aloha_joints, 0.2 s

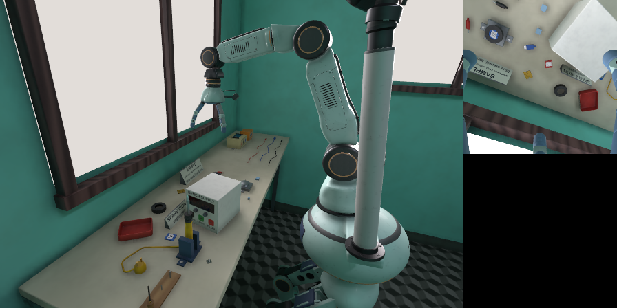R joints 3 9 87 0 75 -93, 461 -22 1121, 0 0 -100, 1 100 0, 142, tips 0 -81 147, 70 40 147, -70 40 147. Torso joints 237. Base. Camera 35 777 1343, 36 -86 -36, -91 -40 4
[0.049, 0.149, 1.516, 0.008, 1.311, -1.616, 1.00, 0.000, -0.081, 0.147, 0.070, 0.040, 0.147, -0.070, 0.040, 0.147, 0.237, 0.000, 0.000, 0.000]

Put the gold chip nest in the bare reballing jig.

[0.045, 0.164, 1.526, 0.008, 1.285, -1.585, 0.86, 0.000, -0.070, 0.147, 0.060, 0.034, 0.147, -0.060, 0.034, 0.147, 0.237, 0.000, 0.000, 0.000]
